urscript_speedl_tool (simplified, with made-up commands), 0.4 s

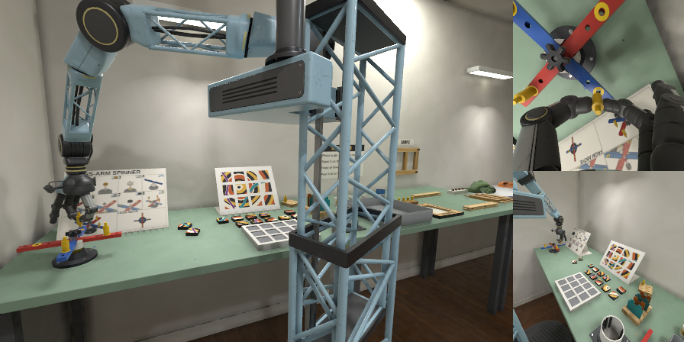R -658 289 836, -3 100 1, -94 -3 34, 11, tips 0 -20 157, 30 99 175, 0 14 159, -30 94 176. Base. Camera 392, 0 12 99, 100 0 0

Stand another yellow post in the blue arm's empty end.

speedl(in_tool([0.002, 0.002, 0.003, -0.01, -0.01, -0.02]), a=5)
rq_move(255)
set_thumb([0.000, 0.000, 0.000])
set_index([0.000, 0.000, 0.000])
set_middle([0.000, 0.000, 0.000])
set_ring([0.000, 0.000, 0.000])
set_base([0.000, 0.000, 0.000])
